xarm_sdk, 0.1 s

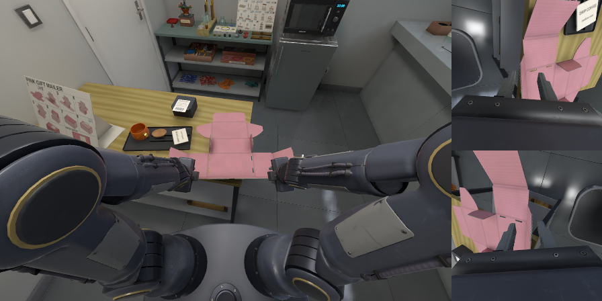R 350 -189 121, 44 4 -90, -89 -14 -44, 40. L 348 134 127, 45 -1 -89, 88 -13 45, 40. Base. Head 0 54. Camera 43 -2 717, 58 0 -81, 0 -100 0
right.set_servo_cartesian([350.2, -189.3, 121.3, -154.1, -1.8, -81.7])
right.set_gripper_position(309)
left.set_servo_cartesian([348.4, 134.0, 126.7, 153.3, -2.8, 82.9])
left.set_gripper_position(309)
base.move(0.0, 0.0, 0.0)
head.move(-0.1, 54.4)

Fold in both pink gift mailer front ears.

right.set_servo_cartesian([349.2, -189.5, 111.6, -153.6, -0.8, -85.7])
left.set_servo_cartesian([348.4, 134.6, 117.1, 152.8, -1.4, 86.4])
base.move(-0.1, 0.0, 0.0)
head.move(-0.1, 54.2)
